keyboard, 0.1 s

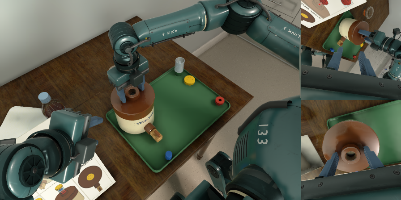R -69 538 402, 1 100 -2, 76 0 65, 64. L -129 404 200, 20 76 62, 25 -65 72, 40. Base. Camera 707, -2 82 57, 100 2 0

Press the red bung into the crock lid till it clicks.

R> r4
